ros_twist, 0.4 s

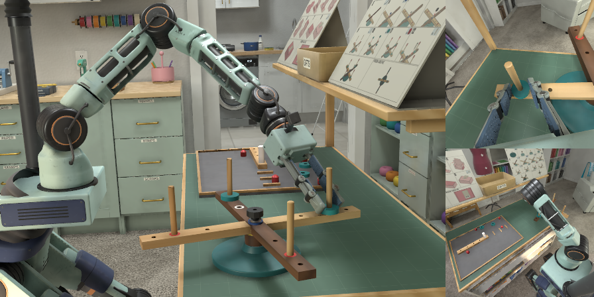R 621 -289 843, 36 -68 -64, -88 -47 0, 39. Base. Camera 336 -1324 1204, 7 97 -22, 100 -8 -4

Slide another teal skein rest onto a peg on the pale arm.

twist: {linear: {x: 0.000, y: 0.000, z: 0.000}, angular: {x: 0.00, y: 0.00, z: 0.00}}
gripper: {position: 0.055}
cmd_vel: {linear: {x: 0.000, y: 0.000}, angular: {z: 0.000}}
